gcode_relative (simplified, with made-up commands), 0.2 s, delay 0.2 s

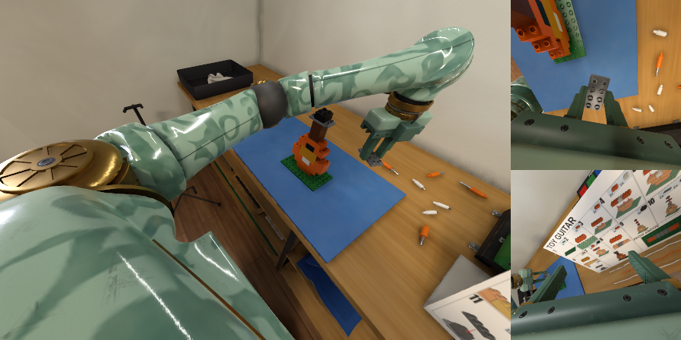R 386 -378 298, 64 19 -74, -36 -78 -51, 110. L 603 88 159, 2 -1 -100, 82 -58 2, 31. Base. Head 47 49. Camera 165 57 463, 44 48 -76, 74 -68 0

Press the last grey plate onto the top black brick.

T2 G91 G1 X-10.6 Y36.6 Z39.5 A0.1 B0.1 C7.4 S20.8
